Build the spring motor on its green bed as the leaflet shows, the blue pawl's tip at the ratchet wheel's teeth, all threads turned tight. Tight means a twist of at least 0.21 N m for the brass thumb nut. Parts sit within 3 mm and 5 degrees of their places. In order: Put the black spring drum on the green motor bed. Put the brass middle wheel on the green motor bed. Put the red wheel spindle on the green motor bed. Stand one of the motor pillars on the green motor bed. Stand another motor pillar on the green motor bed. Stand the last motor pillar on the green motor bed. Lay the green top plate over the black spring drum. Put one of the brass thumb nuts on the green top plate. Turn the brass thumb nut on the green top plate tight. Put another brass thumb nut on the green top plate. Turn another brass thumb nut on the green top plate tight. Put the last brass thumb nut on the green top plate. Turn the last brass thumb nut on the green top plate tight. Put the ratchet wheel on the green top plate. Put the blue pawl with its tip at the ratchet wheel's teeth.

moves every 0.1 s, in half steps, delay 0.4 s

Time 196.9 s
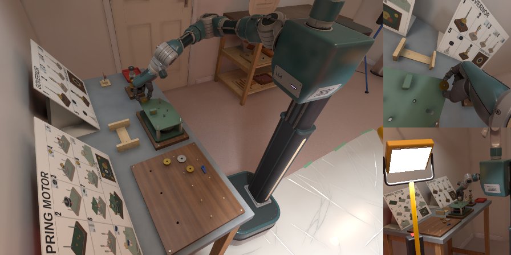C544 R457646437501600499401501485010t510530625i520564625m507545569r490542562l479540556e527589510

Rt499495499i501504499
Rt494498499i506502499
Rt488502500i512498500
Rt484506500i514494500
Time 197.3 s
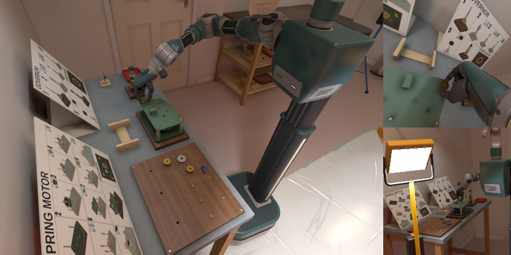C544 R457646437501600500401501485013t516527625i515566626m507545569r490542562l479540556e527589510

Rt488508500i511493500
Rt497510500i503491499
Rt506513499i496488497
Rt511514498i493486496
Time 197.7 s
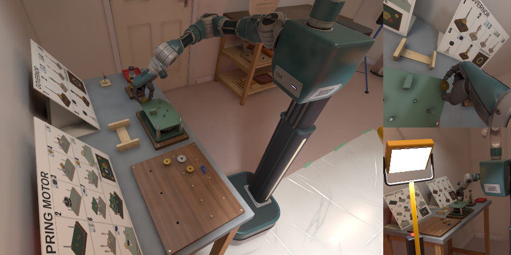C544 R457646437502600499401501485017t510524624i521569625m507545569r490542562l479540556e527589510

Rt512508499i493489497
hold
Rt512508499i493489496
Rt512509498i493489496
